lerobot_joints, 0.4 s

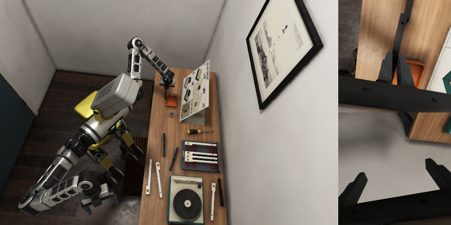R joints 111 77 -70 126 -86 111 -101, 357 -343 315, 40 -15 -90, 53 85 9, 110. L joints 49 140 -84 130 -94 60 118, 86 543 98, -14 21 -97, 85 53 0, 10. Torso joints 388. Base. Camera 581 -343 1404, -23 47 -85, 80 59 11
{"right_j1.pos": 110.9, "right_j2.pos": 77.5, "right_j3.pos": -70.1, "right_j4.pos": 125.7, "right_j5.pos": -86.4, "right_j6.pos": 110.9, "right_j7.pos": -101.4, "right_grip.pos": 100, "left_j1.pos": 48.6, "left_j2.pos": 140.3, "left_j3.pos": -84.1, "left_j4.pos": 129.9, "left_j5.pos": -93.9, "left_j6.pos": 59.9, "left_j7.pos": 117.9, "left_grip.pos": 9, "t1.pos": 387.7, "forward.pos": 0.0, "left.pos": 0.0, "turn_left.pos": 0.0}

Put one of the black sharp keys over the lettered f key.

{"right_j1.pos": 111.0, "right_j2.pos": 77.4, "right_j3.pos": -70.0, "right_j4.pos": 125.5, "right_j5.pos": -86.3, "right_j6.pos": 111.1, "right_j7.pos": -101.4, "right_grip.pos": 100, "left_j1.pos": 44.5, "left_j2.pos": 126.6, "left_j3.pos": -63.2, "left_j4.pos": 136.5, "left_j5.pos": -90.7, "left_j6.pos": 73.4, "left_j7.pos": 133.1, "left_grip.pos": 0, "t1.pos": 386.8, "forward.pos": 0.0, "left.pos": 0.0, "turn_left.pos": 0.0}
